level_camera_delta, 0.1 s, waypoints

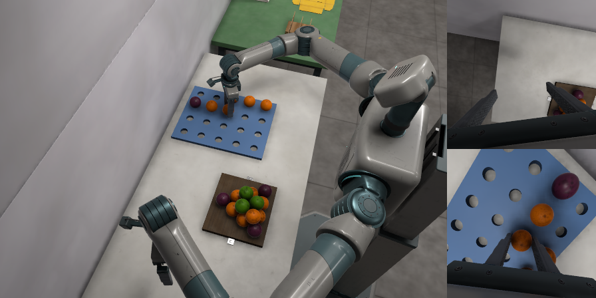R 50 1241 1111, 0 100 1, -23 -1 97, 52. L -127 1006 357, 0 100 0, -2 0 100, 128. Camera 2079, 2 81 58, 100 -2 0

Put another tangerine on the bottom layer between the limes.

R500490490499499500498 L500500500500501499500
